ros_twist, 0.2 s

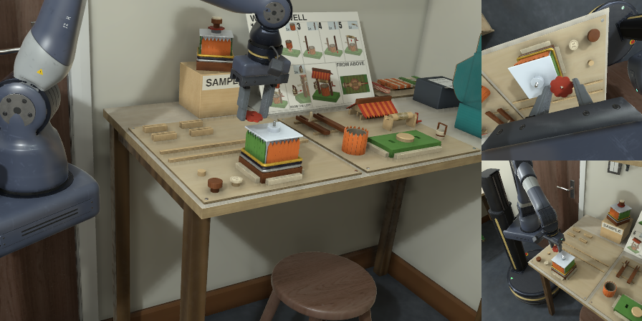R 382 -315 139, 5 15 -99, -93 38 1, 44. Base. Camera -542 -953 507, 75 53 -39, 60 -79 7

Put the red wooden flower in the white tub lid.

twist: {linear: {x: 0.127, y: -0.075, z: 0.033}, angular: {x: -0.41, y: 0.16, z: -0.03}}
gripper: {position: 0.035}
cmd_vel: {linear: {x: 0.000, y: 0.000}, angular: {z: 0.00}}
